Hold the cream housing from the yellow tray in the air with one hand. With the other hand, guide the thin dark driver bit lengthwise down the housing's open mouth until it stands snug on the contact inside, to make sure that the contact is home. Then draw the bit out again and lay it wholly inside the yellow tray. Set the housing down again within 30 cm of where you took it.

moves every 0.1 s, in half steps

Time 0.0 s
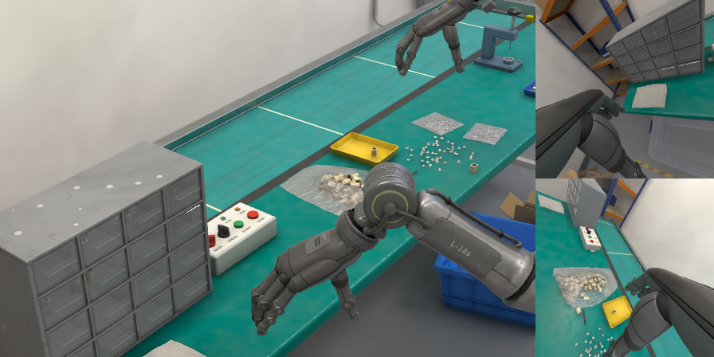C530 R594694716500600500400500499114t518487647i525624648m505625649r485625645l467623622e683587741 L511704500500600500600500501114t518513647i525376648m505376649r485375645l467377622e612687485

R505494498 L503498499
Rm500498500
Ri497500500m500477498r500488501l500497501
Ri495500500m500448482r500451492l502474508
Ri494500499m502437454r502431465l507437495
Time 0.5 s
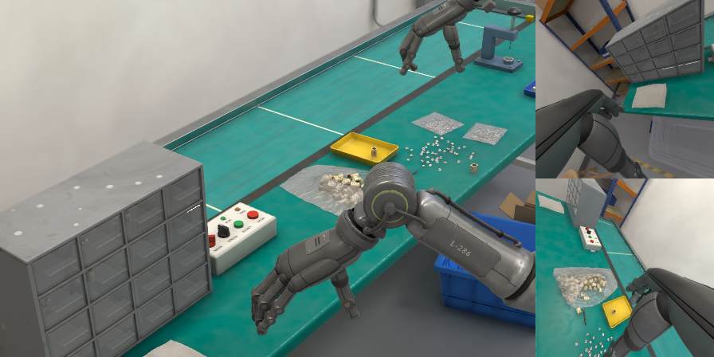C530 R594694716500600500400500499097t518487647i521623648m504581637r485587641l468603629e683587741 L511704501500600500600500501114t518513647i525376648m505376649r485375645l467377622e612687485

Rm503457450r503444438l509430461
Ri498502499m502483467r503476447l506457446
Rl501490460
Rm500499493l500501485
Rm500500494r500500498l501500497
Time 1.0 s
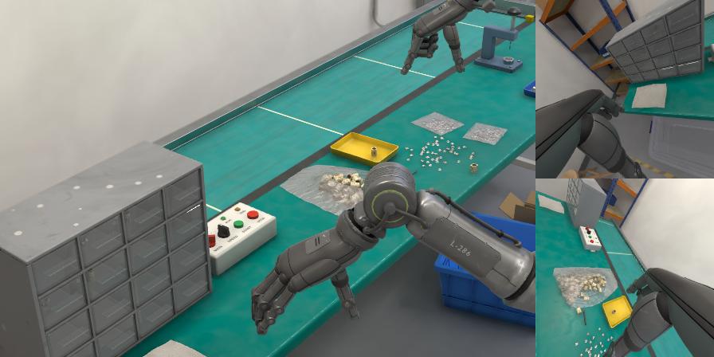C530 R594694716500600500400500499082t518487647i518621649m507552591r488548580l475545574e683587741 L511704501500600500600500501114t518513647i525376648m505376649r485375645l467377622e612687485

Rl501500498 Lm500502500
Li498500500m500523498r500513501l500503501
Rl500500498 Li495500500m500552482r500549492l502526508
Rl500501498 Li494500499m502562455r502569465l507563495
Lm503543450r503556438l509570461
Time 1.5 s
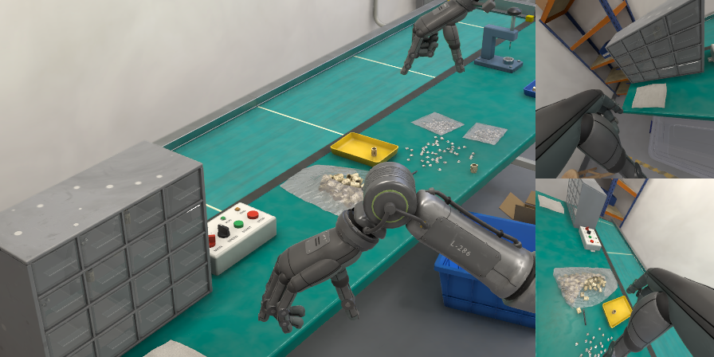C530 R594694716500600500400500499082t518487647i518621649m507552588r488548579l475546572e683587741 L511704500500600500600500501087t518513647i519377648m506440615r486441620l471429625e612687485

Lm502517466r503524447l506543446
Ll501510460
Lm500501493l500499485
Lm500500495r500500498l501500497
Ll501500498
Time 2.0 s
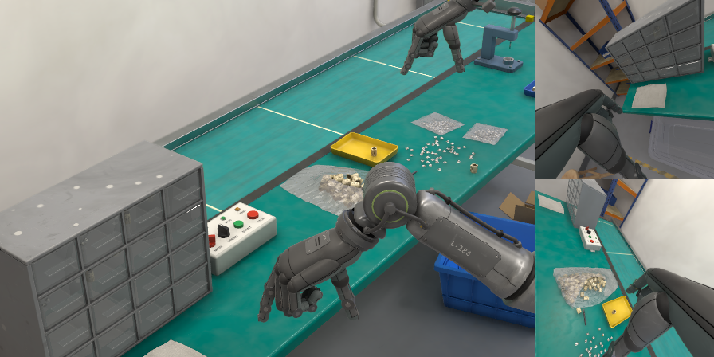C530 R594694716500600500400500499082t518487647i518621649m507552588r488548579l475546571e683587741 L511704500500600500600500501083t518513647i519376647m507448589r488452579l475455574e612687485

R504496500t500506501i500497500 L502498501503500499500t500495501i499509502l500499497
R501500503t500509501i500494500 L504494512512500496500t500491501i499512502
R497506503t500511501i500492500 L507490526523500491500t500489501i500513501
R493510506t500510500i500492499 L510486542533500487500t500490500i500511500
R489514506500498500500t500510500i500492500 L512484554541500481500t500490500i500510500
